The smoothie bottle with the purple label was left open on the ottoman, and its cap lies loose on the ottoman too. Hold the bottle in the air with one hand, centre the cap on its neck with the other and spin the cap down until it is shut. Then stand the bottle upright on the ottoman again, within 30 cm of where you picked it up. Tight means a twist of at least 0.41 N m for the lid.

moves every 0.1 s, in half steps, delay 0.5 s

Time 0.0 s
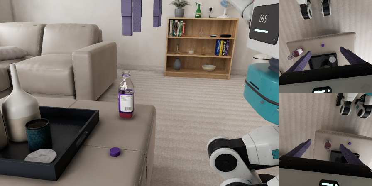C519 R522508503500600500486500401128e592460520 L498509402500600500485500401128e542455342

hold
R497502498492506509500 L497510500500494500500
R493506493476514524500 L495526504500484500493
R489516485455526537500 L490554508503466500500
R483522479435536545500 L482584512504446501494
R482528473418546541500 L477604516506432499500e483526500
R484534474407552532500 L476614517506424499494e481528506
R486540475405554521500 L474616516506422499500e479534510
R488544479405554510500 L475618514507422497494e476540513
R487548484408554499500 L475618514507422497500e475548514
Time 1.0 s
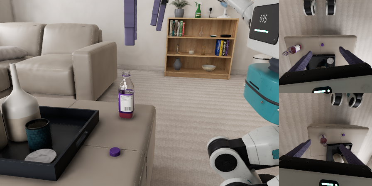C519 R519511500473592472473465410128e607473533 L496520403500600502511502401115e540459341

R488550489411556492500e579566484 L474616516505424496494e472564512
R489552492417554486500e566536482 L474616516505424496500e475566519
R491556496423552481500e549518485 L476618517506422495494e479572517
R491560499428550477500 L476616517506424495500e481578516
R491562499435548474500 L477616516506426495500e484578526
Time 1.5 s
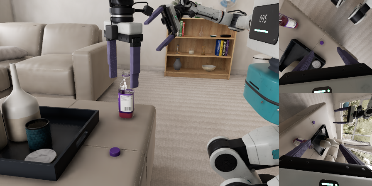C519 R515522494434541437455411489128e634507539 L489552408500600506574505433103e534469345

R493556500448542476500 L481598513505444496500e493560527
R496546499463530479500 L489570509503472500500
R498538499474524482500 L494552505502488501500
R497538500478522482500e484482509 L495548507502494501500
R496546499478526480500e459456517 L498544506500496500500
